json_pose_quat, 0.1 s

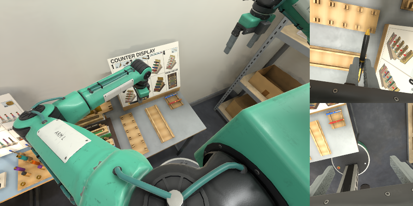R 437 -245 1254, 0 0 -100, 0 -100 0, 110. L 534 153 960, 0 7 -100, 100 5 0, 10. Base. Camera 120 272 1580, 49 -25 -83, -39 -92 5
{"right": {"position": [0.437, -0.245, 1.254], "rotation": [0.001, -1.000, 0.000, 0.001], "gripper": 0.110}, "left": {"position": [0.534, 0.153, 0.960], "rotation": [0.023, -0.687, -0.726, -0.024], "gripper": 0.010}, "base": [0.000, 0.000, 0.000]}

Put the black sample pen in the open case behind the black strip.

{"right": {"rotation": [0.000, -1.000, 0.000, 0.000]}, "left": {"position": [0.528, 0.202, 0.985], "rotation": [0.021, -0.687, -0.726, -0.021], "gripper": 0.008}}
